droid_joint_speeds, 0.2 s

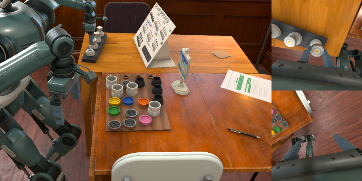R joints 110 67 -83 106 -75 111 -137, 400 -330 319, 1 0 -100, 0 -100 0, 110. L joints 90 128 -98 127 85 -83 12, 174 510 118, 1 1 -100, 21 -98 -1, 38. Torso joints 338. Base. Camera 693 -911 838, -13 80 -58, 98 20 5

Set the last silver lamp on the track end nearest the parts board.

[0.00, -0.01, 0.00, -0.01, 0.00, 0.00, 0.00, 0.00, -0.04, 0.16, -0.07, 0.08, -0.05, 0.09, -0.08, 0.74, 0.000, 0.000, 0.000, 0.00]
